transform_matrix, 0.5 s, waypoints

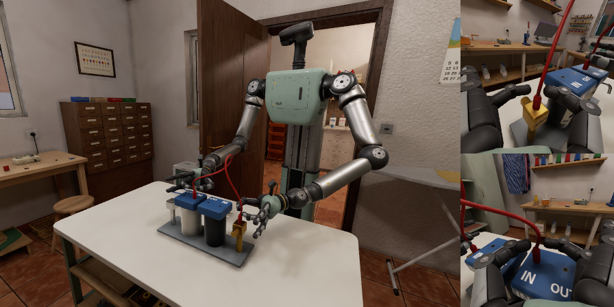R 722 -61 210, 83 56 -3, 56 -83 5, 17, tips 0 -18 129, 23 99 132, 0 17 130, -23 97 133. L 678 121 168, 90 -44 -3, -44 -90 5, 18, tips 0 19 129, 23 -97 134, 0 -17 130, -23 -97 133. Base. Camera 1166 494 521, -73 -63 -25, -66 75 2
right matrix: -0.005 0.556 0.831 0.722 0.056 -0.829 0.556 -0.061 0.998 0.049 -0.027 0.210; gripper: 0.017; thumb: 0.000 -0.018 0.129; index: 0.023 0.099 0.132; middle: 0.000 0.017 0.130; ring: -0.023 0.097 0.133
left matrix: 0.046 -0.443 0.895 0.678 0.032 -0.895 -0.444 0.121 0.998 0.049 -0.027 0.168; gripper: 0.018; thumb: 0.000 0.019 0.129; index: 0.023 -0.097 0.134; middle: 0.000 -0.017 0.130; ring: -0.023 -0.097 0.133
base: 0.000 0.000 0.000

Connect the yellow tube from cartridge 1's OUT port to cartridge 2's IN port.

right matrix: 0.001 0.557 0.830 0.722 0.058 -0.829 0.556 -0.060 0.998 0.048 -0.033 0.206; gripper: 0.023; thumb: 0.000 -0.021 0.129; index: 0.023 0.102 0.129; middle: 0.000 0.020 0.130; ring: -0.023 0.103 0.129
left matrix: 0.056 -0.444 0.894 0.677 0.028 -0.895 -0.446 0.121 0.998 0.051 -0.038 0.164; gripper: 0.023; thumb: 0.000 0.022 0.129; index: 0.023 -0.102 0.129; middle: 0.000 -0.019 0.130; ring: -0.023 -0.102 0.130
